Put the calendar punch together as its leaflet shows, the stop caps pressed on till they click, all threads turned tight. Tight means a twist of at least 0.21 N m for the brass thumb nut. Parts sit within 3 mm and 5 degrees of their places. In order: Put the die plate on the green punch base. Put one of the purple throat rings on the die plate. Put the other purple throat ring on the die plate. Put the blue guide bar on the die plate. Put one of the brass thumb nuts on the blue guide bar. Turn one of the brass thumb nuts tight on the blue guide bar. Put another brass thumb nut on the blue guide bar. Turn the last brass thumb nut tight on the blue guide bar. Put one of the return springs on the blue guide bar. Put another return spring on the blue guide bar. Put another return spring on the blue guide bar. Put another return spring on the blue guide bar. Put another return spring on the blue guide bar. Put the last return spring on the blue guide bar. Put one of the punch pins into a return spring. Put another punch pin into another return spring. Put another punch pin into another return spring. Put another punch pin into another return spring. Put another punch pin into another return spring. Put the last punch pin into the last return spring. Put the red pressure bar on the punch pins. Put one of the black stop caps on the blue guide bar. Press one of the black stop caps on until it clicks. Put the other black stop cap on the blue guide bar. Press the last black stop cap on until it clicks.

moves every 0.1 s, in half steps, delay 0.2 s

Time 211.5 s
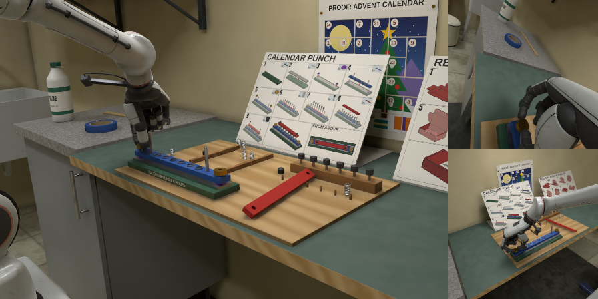C515 R442578533500600504494496600005t515546655i534583657m509562600r486558588l469558580e400482414

Rt507506497i495494496
Rt506507497
Rt502499499i498501499
Rt501496499i499504500
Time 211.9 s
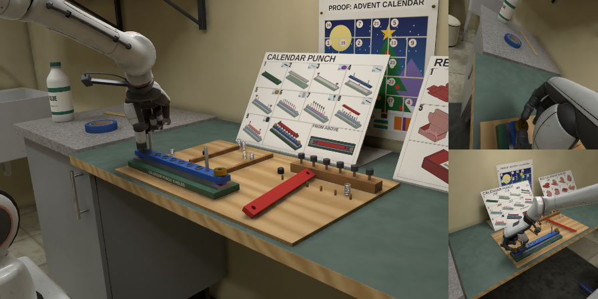C515 R443578533500600504493496600008t523544655i526585656m509562600r486558588l469558580e400482414

Rt500495499i500505500
Rt496497500i504503500
Rt490500500i510500500
Rt486504500i513496500
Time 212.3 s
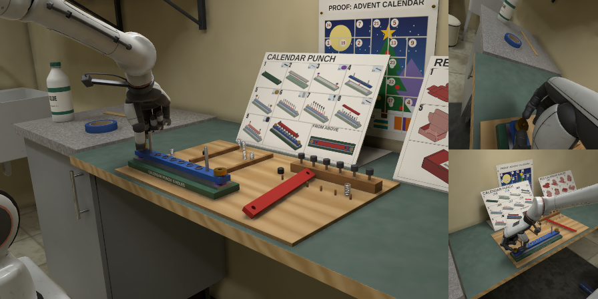C515 R443578533500600504493496600015t523540654i526590656m509562600r486558588l469558580e400482414

Rt488506500i512494500
Rt494507500i505494500
Rt500509499i498492499
Rt504511498i495491498
